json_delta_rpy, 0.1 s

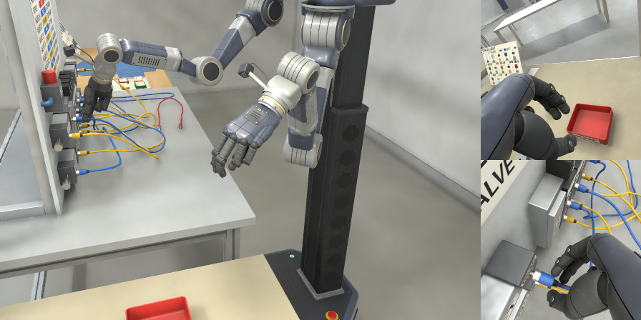R 691 -124 1028, 39 28 -88, 0 -95 -31, 16, tips 15 32 124, 23 63 125, 6 61 125, -10 41 66, -22 39 59. L 412 454 1102, 32 -8 -94, -78 -60 -21, 27, tips 15 -26 124, 23 -68 125, 6 -68 126, -10 -41 66, -22 -39 60. Base. Camera 620 1170 1492, -28 -85 -45, -95 31 1

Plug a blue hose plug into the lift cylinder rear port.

{"right": {"grip": 0.09, "index": {"index_x": 0.0, "index_y": 1.5, "index_z": 0.1}, "middle": {"middle_x": 0.0, "middle_y": -1.1, "middle_z": 0.0}}}
